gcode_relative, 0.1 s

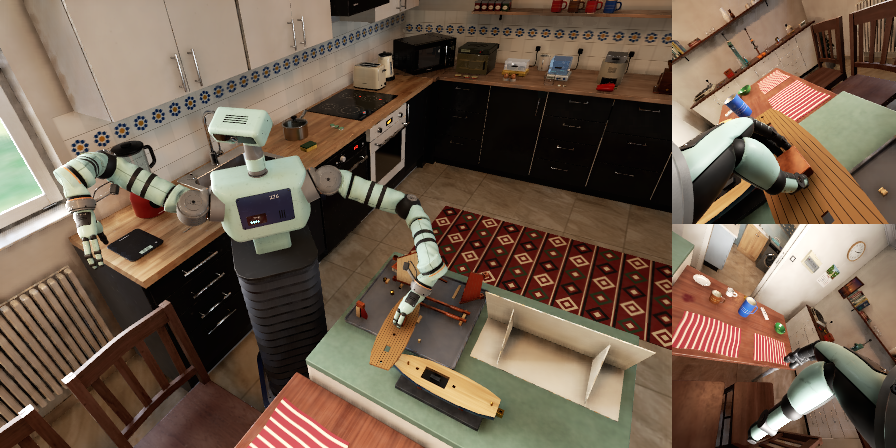R 314 -444 540, 0 0 -100, 100 0 0, 81, tips 13 -10 103, 18 89 104, 3 90 105. L 475 333 154, -19 -15 -97, -64 77 1, 35, tips 15 -14 105, 18 -62 107, 3 -60 107. Base. Camera 1267 -38 1164, -79 19 -58, 28 96 -7

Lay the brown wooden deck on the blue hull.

T2 G91 G1 X9.8 Y-3.0 Z3.1 A-0.4 B-0.4 C5.0 S19.8
